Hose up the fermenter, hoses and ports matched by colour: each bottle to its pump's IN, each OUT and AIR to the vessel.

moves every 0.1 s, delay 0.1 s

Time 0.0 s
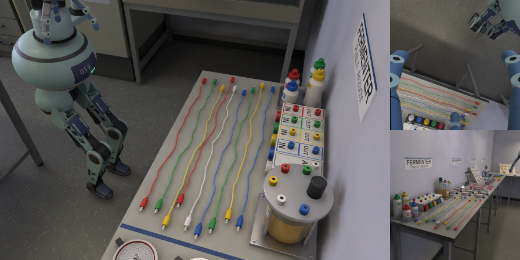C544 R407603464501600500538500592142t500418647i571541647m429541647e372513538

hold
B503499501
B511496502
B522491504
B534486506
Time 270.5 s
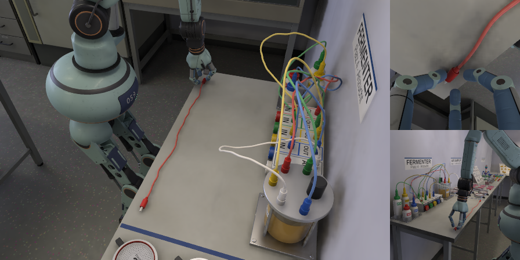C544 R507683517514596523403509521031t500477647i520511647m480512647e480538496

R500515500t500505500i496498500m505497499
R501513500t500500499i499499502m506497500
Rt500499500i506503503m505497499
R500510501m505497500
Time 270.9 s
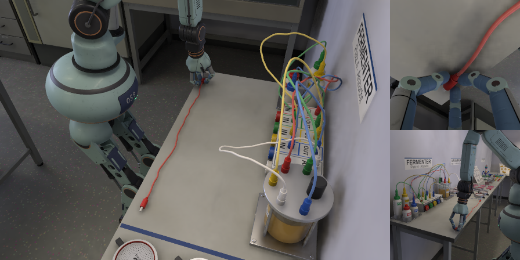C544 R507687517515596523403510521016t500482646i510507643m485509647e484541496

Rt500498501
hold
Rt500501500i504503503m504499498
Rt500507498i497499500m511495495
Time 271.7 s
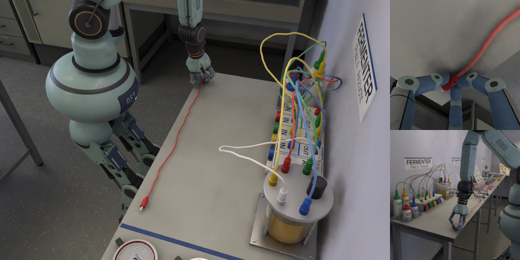C544 R507687517516596523403511521009t500483644i508506642m493506644e484542496

R499503500t500515494i488491492m516489489
R499498500t500524487i478486482m525483478
R500492500t500527484i475484478m526482475
R500486500t500525485i477485481m524483478
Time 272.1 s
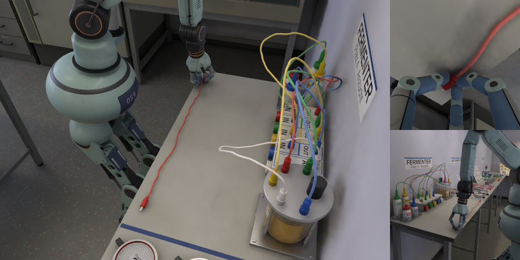C544 R507686517515596523403510521007t500483645i508506642m496506642e483541496

R499483500t500519490i483489488m517486486
R500482500499500500500
R501479500498498498500
R502476500497495495500
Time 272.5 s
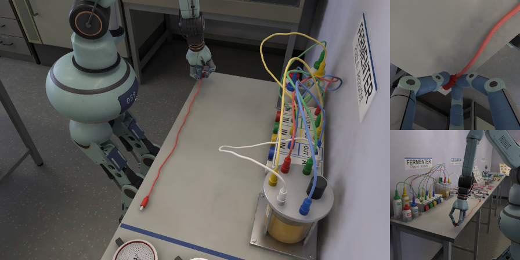C544 R507679517515596522403510520007t500483645i508506642m496506642e477536496

R506474500494491492500
R510474499491489490500
R514477499489489490500
R517479498489489490500
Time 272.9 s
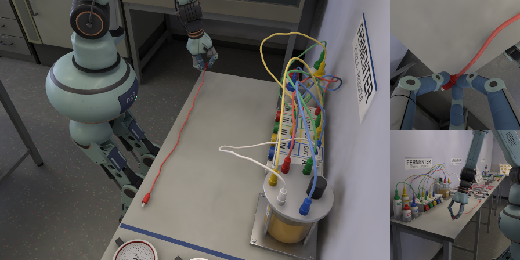C544 R510668517524596515403523506007t500483645i508506642m496506642e467528496

R520481499488488490500
R522482499488488490500
R524483499487489491500
R525484498487490491500
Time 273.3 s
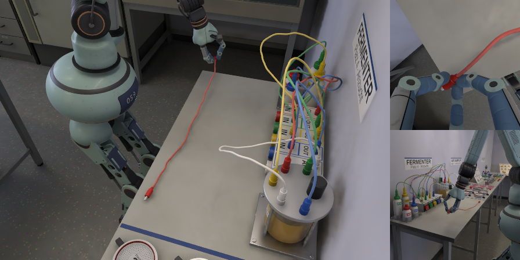C544 R519659516536593503408536484007t500483645i508506642m496506642e461524498

R525486499486490492500
R527486499485490492500
R527488499485491492500
R528488499485492492500
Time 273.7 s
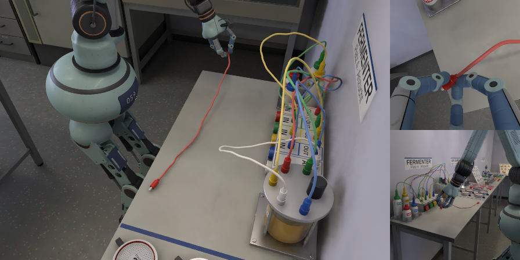C544 R531653515547587490417541462007t500483645i508506642m496506643e460524500

R529489499484492493500
R529489499483493493500
R529490499483494494500t500521489i481488486m519485484
R530491499483494494500t500524486i478486482m521484480
